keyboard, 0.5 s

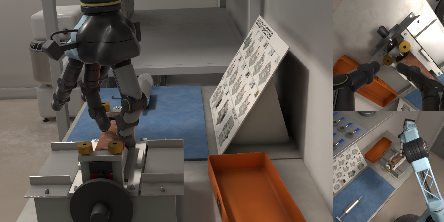R -97 280 715, 2 100 1, -66 1 75, 32, tips 0 -29 176, 30 123 159, 0 26 178, -30 123 159. Camera 503, -1 35 94, 100 4 0

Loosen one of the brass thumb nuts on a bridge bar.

> f3 e9 x1
